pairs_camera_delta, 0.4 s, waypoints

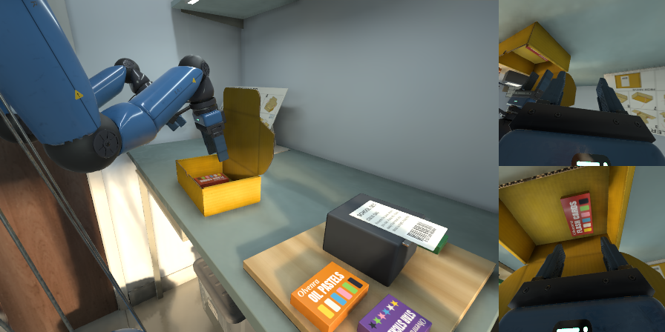R -92 -38 691, 20 87 44, -50 -30 81, 68. L -240 -142 810, 66 72 20, 9 -34 94, 60. Base. Camera 298, 1 -94 -34

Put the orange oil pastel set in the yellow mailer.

R: position x=+42 y=+22 z=-97 rotation rx=-0.4 ry=-1.6 rz=-1.1 | L: position x=+0 y=+0 z=+0
